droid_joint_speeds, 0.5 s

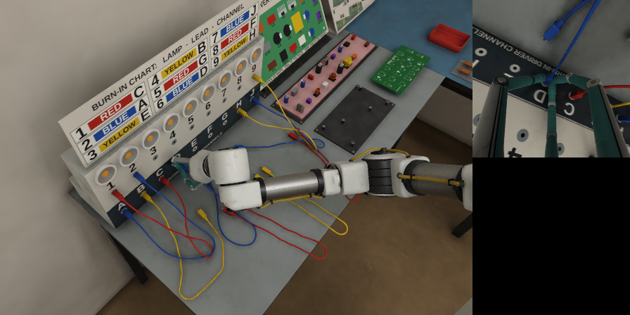R joints 35 23 -54 90 4 -72 -29, 731 -144 53, 67 -10 -74, 15 99 1, 6, tips 0 -16 199, 6 3 196, -3 3 197. Torso joints 452. Base. Camera 266 264 957, 32 -48 -82, -82 -57 1

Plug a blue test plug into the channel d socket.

[0.00, -0.01, -0.01, -0.02, -0.03, 0.03, 0.01, 0.77, 0.000, -0.003, 0.003, -0.024, 0.016, -0.008, 0.029, 0.013, -0.012, 0.000, 0.000, 0.000, 0.000]
